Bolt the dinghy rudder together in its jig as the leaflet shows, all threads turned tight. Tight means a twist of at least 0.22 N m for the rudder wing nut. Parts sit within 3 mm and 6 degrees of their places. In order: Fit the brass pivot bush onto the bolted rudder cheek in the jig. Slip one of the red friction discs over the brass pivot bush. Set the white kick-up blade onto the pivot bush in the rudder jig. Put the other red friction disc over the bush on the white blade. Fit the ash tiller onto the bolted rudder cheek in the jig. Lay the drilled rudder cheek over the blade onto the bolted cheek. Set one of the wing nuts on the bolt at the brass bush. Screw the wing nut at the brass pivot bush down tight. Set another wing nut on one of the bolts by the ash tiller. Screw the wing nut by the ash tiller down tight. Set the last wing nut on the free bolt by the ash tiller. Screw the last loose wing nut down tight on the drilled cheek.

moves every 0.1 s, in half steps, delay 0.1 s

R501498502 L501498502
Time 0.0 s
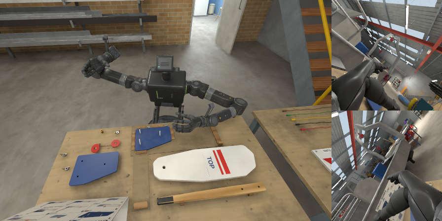C544 R411593424537495407407503463096t515488623i521606624m504606625r487607622l472604602e368645510 L513644385404488524518538591096t515512623i521394624m504394625r487393622l472396602e625675440

R502494503 L501494502
R501486506e501488509 L500484504e499488503
R501474509498500501500e502476515 L501474506498500501500e499476506
R502464511e502462522 L503464508e496464509
R503460508e503452524 L501460506e495456510
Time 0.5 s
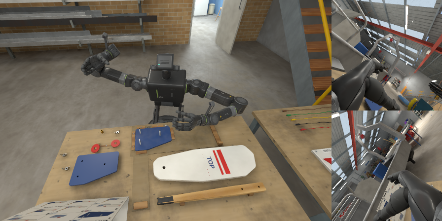C544 R411588425537495407407503463096t515488623i521606624m504606625r487607622l472604602e368641512 L513639385404488524517538591096t515512623i521394624m504394625r487393622l472396602e624671441

R501452506e504442526 L500450504e494448509
R500448504500500500500e507438526 L499446503499500498500e494444509
R501446502e507436526 L501446502e494444509
R501450502e506440525 L501450502e495446510
R501456502e504446521 L501458502e494450509
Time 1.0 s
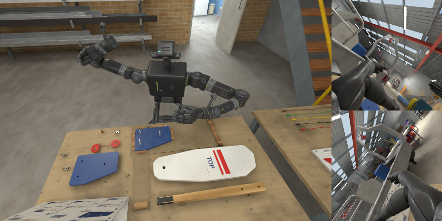C544 R412575426537494407407503463096t515488623i521606624m504606625r487607622l472604602e370625519 L513626386404489524518539590096t515512623i521394624m504394625r487393622l472396602e623657444

R499456503e504446521 L501456502e494452509
R501456502e505444520 L501456502e494452509
R501458502e504446518 L501456502e494452509
R501460502e503448517 L500460500e494452509
R501458502e503446517 L502458499e494452509
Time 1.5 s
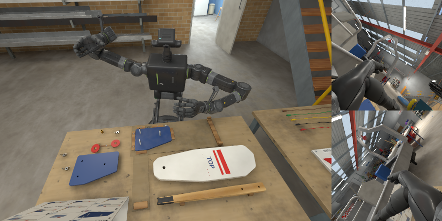C544 R411564426537494407407503463096t515488623i521606624m504606625r487607622l472604602e371611524 L513615386404489524518539590096t515512623i521394624m504394625r487393622l472396602e621644446

R502454499e506440517 L500454500e494450509
R502454499e505442516 L500456500e495452508
R502456499e505444516 L500456500e494452506
R500456500e504446514 L502458499e495452508
R500456500e504444514 L502456499e495452508
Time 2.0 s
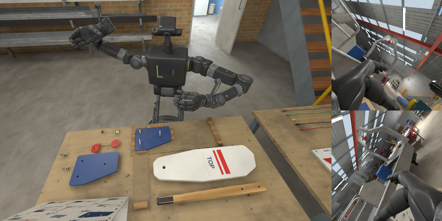C544 R412553426537494407407503463096t515488623i521606624m504606625r487607622l472604602e373596528 L513604386404489524518539590096t515512623i521394624m504394625r487393622l472396602e620631448

R500454500e505444511 L502456499e494450506
R501456497e505446511 L500458500e494454506
R501458497e504448510 L500460500e496456505
R501458497e504448510 L501458497e496456505
R502458499e503450508 L501458497e496456505
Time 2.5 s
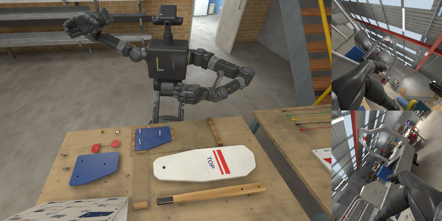C544 R411542425537494407407503463096t515488623i521606624m504606625r487607622l472604602e374582531 L513593386404489524518539590096t515512623i521394624m504394625r487393622l472396602e618619449

R501458497e504448507 L501458497e496456505
R501456497e504448507 L500456500503500501500e496456505
R500458500e503450505 L500460500e498458504
R502458499e502450503 L502458499e497456502
R501458497502500499500e502450503 L501456497e497456502
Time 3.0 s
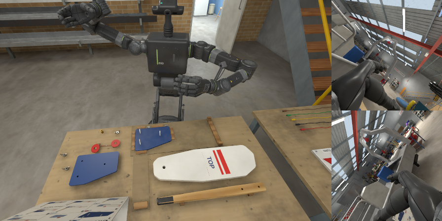C544 R411531425537494407407503463096t515488623i521606624m504606625r487607622l472604602e374569532 L513582385404488524518538591096t515512623i521394624m504394625r487393622l472396602e617608450

R501460497e501452502 L501460497e497458502
R502466499e498460501 L502468499e498462504
R502476499e497470499 L502476499e499472503
R500486500 L500486500
L500494500
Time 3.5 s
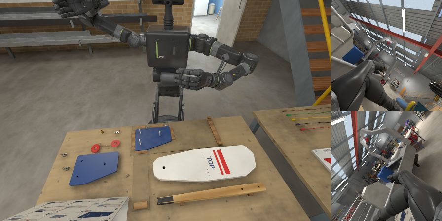C544 R411524424537495407407503463096t515488623i521606624m504606625r487607622l472604602e374560533 L513575385404488524518538591096t515512623i521394624m504394625r487393622l472396602e617600450

R500496500
hold
hold
hold
B502500501
B510499504
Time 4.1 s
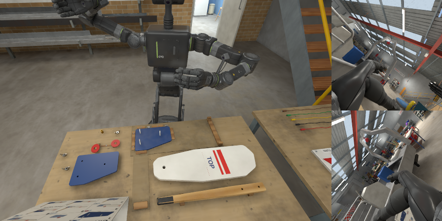C544 R411524424537495407407504463096t515488623i521606624m504606625r487607622l472604602e374560532 L513575385404488524517538591096t515512623i521394624m504394625r487393622l472396602e617600450

B524498508
B538496513
B548495517
B552495519
B552496518
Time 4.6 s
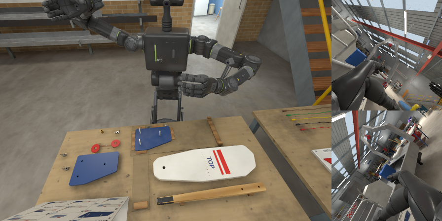C544 R412524399541495409409504459096t515488623i521606624m504606625r487607622l472604602e370559506 L516576365402488519513537592096t515512623i521394624m504394625r487393622l472396602e616600436

B546496516
B535497512
B520498508
hold
hold
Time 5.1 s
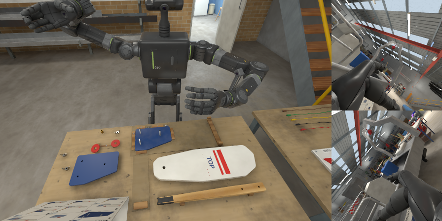C544 R414524380545495411411504455096t515488623i521606624m504606625r487607622l472604602e367560487 L519576350402488515510538592096t515512623i521394624m504394625r487393622l472396602e617600426

hold
hold
hold
hold
hold
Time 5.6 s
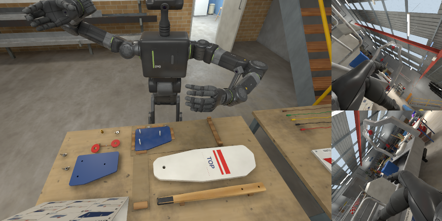C544 R414524382545495411411504455096t515488623i521606624m504606625r487607622l472604602e367560487 L519575352402488515510538592096t515512623i521394624m504394625r487393622l472396602e616600426

hold
hold
hold
hold
L502500496500498500500
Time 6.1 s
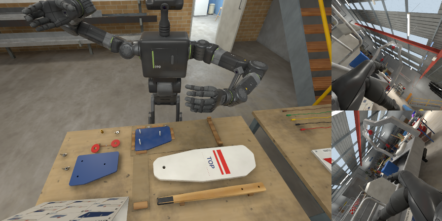C544 R414524382545495411411504455096t515488623i521606624m504606625r487607622l472604602e367560487 L519575352402488515510538592096t515512623i521394624m504394625r487393622l472396602e616600426

L503504489499494498500
L505510478500488496500
L507516465500480493500
L514524454501472490500e493528497
L522532441500466486500e492538498
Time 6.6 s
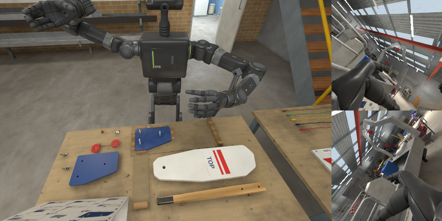C544 R414524382545495411411504455096t515488623i521606624m504606625r487607622l472604602e367560487 L520579344400493502499538593096t515512623i521394624m504394625r487393622l472396602e615603425

L533542432501460483500
L547550424504454481500
L563564419510448478500
L581574419513442475500
L601588423518438472500e484568512
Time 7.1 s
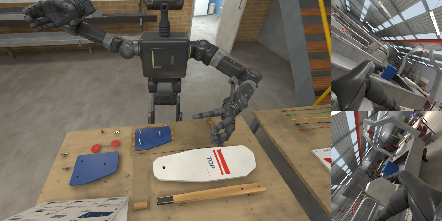C544 R414524382545495411411504455096t515488623i521606624m504606625r487607622l472604602e367560487 L534594323409513461467536588096t515512623i521394624m504394625r487393622l472396602e613614426

L620602435524438471500e484570517
L638620449531438471500e485568521
L652632469539438471500e485568526
L662642496546438471500e484566531
L663650523551442473500e484562536
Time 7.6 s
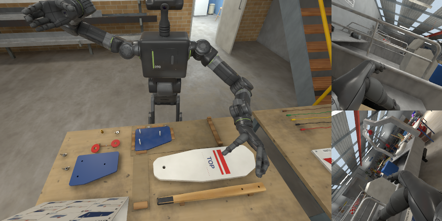C544 R414524382545495411411504455096t515488623i521606624m504606625r487607622l472604602e367560487 L571627311448549430432525569096t515512623i521394624m504394625r487393622l472396602e609632432

L664654551557444474500e487558539
L651648573557450479500e487554539
L641642594559454482500e488550541
L625628606558460487500e488544541
L606614613555464490500e488538538
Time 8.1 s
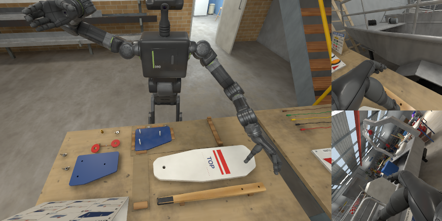C544 R414524382545495411411504455096t515488623i521606624m504606625r487607622l472604602e367560487 L611666332487587452410510543096t515512623i521394624m504394625r487393622l472396602e606645443

L585594610550470493500e491530534
L565576601545474496500e492524529
L550556584537480498500e495518522
L531538561525486499500e496512517
L519522538516492499500e496508509
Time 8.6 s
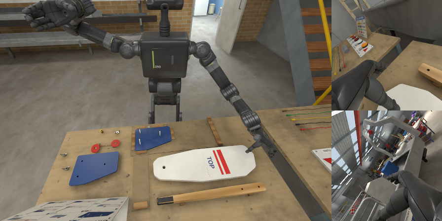C544 R414524382545495411411504455096t515488623i521606624m504606625r487607622l472604602e367560487 L628685357496599483403501526096t515512623i521394624m504394625r487393622l472396602e605651450

L508508516e498502504
hold
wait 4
L499498498
hold
hold
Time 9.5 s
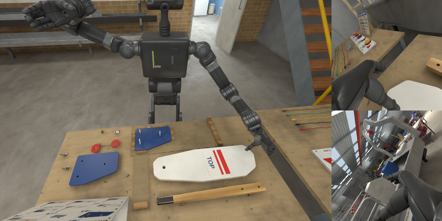C544 R414524382545495411411504455096t515488623i521606624m504606625r487607622l472604602e367559487 L628686359496599486403500524096t515512623i521394624m504394625r487393622l472396602e604651450

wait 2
Ri501500500r500495501
Rm501500500r500472499l501485506
Ri502500500m502500500r501440477l505454502
Rr502442452l507437477
Rr505467448l506453454
Rr502492472l504483460
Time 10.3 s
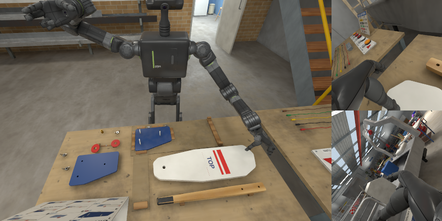C544 R414524382545495411411504455096t515488623i523605624m506606625r490542587l477545593e367559487 L628686359496599486403500524096t515512623i521394624m504394625r487393622l472396602e604651450

Rr500500489l500499479
Rl501500496
R499500498r500501496l501500496
R498506497501500502500r500500498l501500498
R493518493504500507500
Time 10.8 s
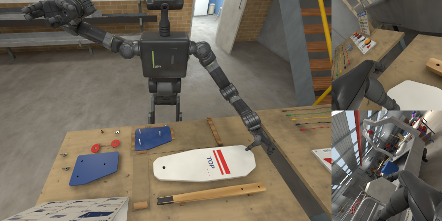C544 R414524382545495411411503455096t515488623i523606624m506606625r490540566l479538561e367560487 L628686359496599486403500524096t515512623i521394624m504394625r487393622l472396602e604651450

R489534486508502514500l500500499
R483552480512502519500e487530487
R481570477515502524500e484544477
R477586474519502531500e481554477
R477602474524500535500e482560478
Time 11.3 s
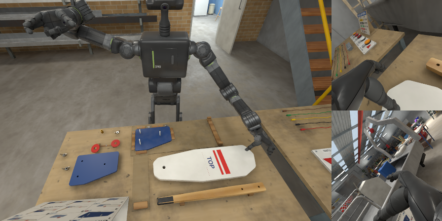C544 R410537378543511410410493456096t515488623i523606624m506606625r490540566l479539560e364569483 L628686359496599486403500524096t515512623i521394624m504394625r487393622l472396602e605651450

R480616475526498538500e482568478
R482630478529496543500e485576479
R485642483530494548500e487588482
R489652490532492548500e490598485
R492656498533488550500e498608489
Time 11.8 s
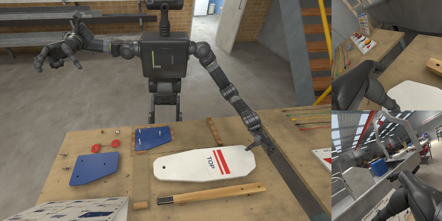C544 R405572372535547419419472449096t515488623i523606624m506606625r490540566l479539560e360590478 L628686359496599486403500524096t515512623i521394624m504394625r487393622l472396602e604651450

R492662505535488549500e505614497
R489664512536488543500e513624506
R486656518534490535500e526624512
R476650522531494528500e536622524
R470644528530498521500e544612536
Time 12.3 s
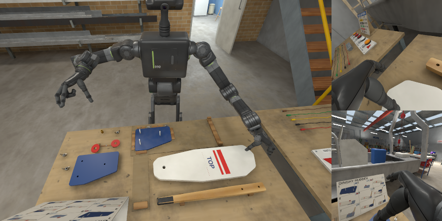C544 R401615376518578441437463432096t515488623i523606624m506606625r490540566l479539560e365622480 L628686359496599486403500524096t515512623i521394624m504394625r487393622l472396602e605651450

R466642536531502516500e551604544
R462640545533506512500e558594548
R464636553534508509500e563584553
R468632562534508509500e566572558
R476622567533506508500e564560557
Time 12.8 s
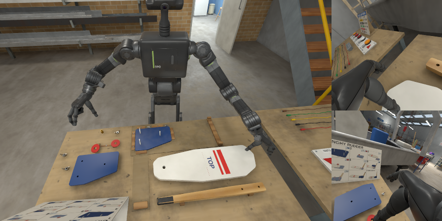C544 R391652388506594465439476425096t515488623i523606624m506606625r490540566l479539560e380646494 L628686359496599486403500524096t515512623i521394624m504394625r487393622l472396602e604651450

R481614571532504506500e563550555
R487600570529504505500e561540552
R490586567526504505500e555530546
R494570558523504502500e547522537
R496558550520502502500e538516531
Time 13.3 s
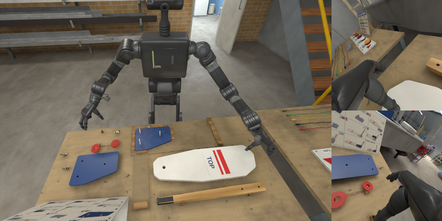C544 R387679407500600490437493423096t515488623i523606624m506606625r490540566l479539560e395656507 L629686359496599486403500524096t515512623i521394624m504394625r487393622l472396602e605651450

R497540537514502500500e527510521
R500526526510500501500e518506514
Re509502506
R501502502503500501500
hold
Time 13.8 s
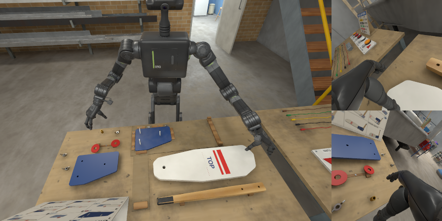C544 R387687414500600500436499423096t515488623i523606624m506606625r490540566l479539560e400657510 L629686359496599486403500524096t515512623i521394624m504394625r487393622l472396602e605651450

hold
hold
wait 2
R498498497
hold
hold
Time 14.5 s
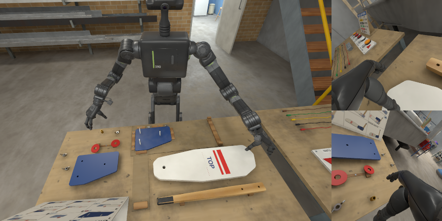C544 R387687414500600500436500423096t515488623i523606624m506606625r490540566l479539560e399657510 L629686359496599486403500524096t515512623i521394624m504394625r487393622l472396602e605651450

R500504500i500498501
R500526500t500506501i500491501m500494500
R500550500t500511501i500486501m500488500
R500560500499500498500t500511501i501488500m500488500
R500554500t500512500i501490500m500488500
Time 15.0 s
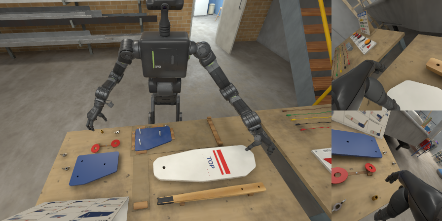C544 R387695414500600500436500423081t515498624i523592626m506596625r490540566l479539560e402658511 L629686359496599486403500524096t515512623i521394624m504394625r487393622l472396602e605651450

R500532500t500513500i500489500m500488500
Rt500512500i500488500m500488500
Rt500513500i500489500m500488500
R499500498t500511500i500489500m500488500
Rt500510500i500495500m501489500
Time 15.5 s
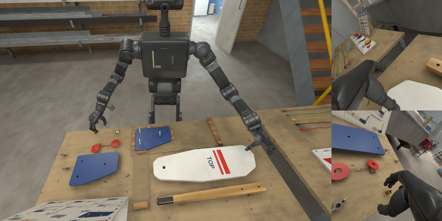C544 R387700414500600500436500423045t515516624i524575626m506577625r490540566l479539560e404659512 L629686359496599486403500524096t515512623i521394624m504394625r487393622l472396602e605651450

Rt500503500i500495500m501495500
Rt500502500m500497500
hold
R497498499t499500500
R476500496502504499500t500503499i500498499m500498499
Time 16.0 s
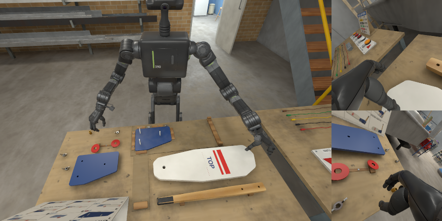C544 R387700414500600499436500423034t515521624i524570626m506571625r490540566l479539560e404659512 L629686359496599486403500524096t515512623i521394624m504394625r487393622l472396602e605651450

R449500494502510499500t501511498i499495499m500495498r500500498l500501498
R428500491500514500500t500502500i500501500m501500500r500500501l500501500
R421498490501514502500m500502501r500500501
R426498492501512502500l500500501
R439500493500510500500i500501500
